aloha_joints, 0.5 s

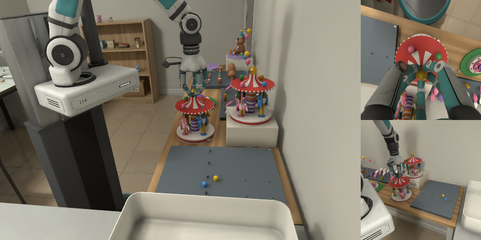R joints -44 15 123 -1 42 -34, 367 298 173, 1 -1 -100, 19 98 0, 21, tips 0 -17 147, 17 -6 146, 11 16 146, -11 15 146, -15 -6 146. Torso joints 722. Base. Camera 908 -453 533, -56 68 -46, 79 61 -7
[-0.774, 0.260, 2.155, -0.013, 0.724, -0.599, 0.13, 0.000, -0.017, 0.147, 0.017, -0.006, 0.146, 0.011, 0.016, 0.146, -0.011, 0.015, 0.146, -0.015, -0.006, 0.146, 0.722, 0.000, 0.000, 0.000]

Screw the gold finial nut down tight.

[-0.772, 0.266, 2.147, -0.005, 0.732, 0.439, 0.04, 0.000, -0.003, 0.139, 0.001, 0.000, 0.136, 0.002, -0.001, 0.136, -0.001, 0.002, 0.137, 0.000, 0.000, 0.137, 0.722, 0.000, 0.000, 0.000]
